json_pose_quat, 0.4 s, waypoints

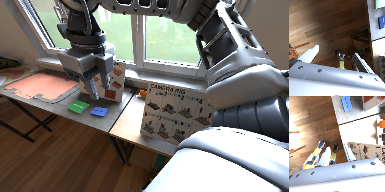R 362 -100 362, 13 7 -99, 48 -88 0, 41. L 394 280 337, 15 0 -99, 0 -100 0, 110. Base. Head -40 41. Camera 105 -54 538, 58 -48 -66, -64 -76 0
{"right": {"position": [0.362, -0.100, 0.362], "rotation": [0.018, -0.966, -0.247, -0.073], "gripper": 0.041}, "left": {"position": [0.394, 0.280, 0.337], "rotation": [0.001, 0.997, -0.001, 0.073], "gripper": 0.110}, "base": [0.000, 0.000, 0.000], "head": [-0.700, 0.720]}

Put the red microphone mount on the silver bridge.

{"right": {"rotation": [0.017, -0.966, -0.248, -0.072]}, "left": {"position": [0.393, 0.280, 0.337], "rotation": [0.002, 0.997, -0.001, 0.074]}, "base": [0.000, 0.000, -0.177]}
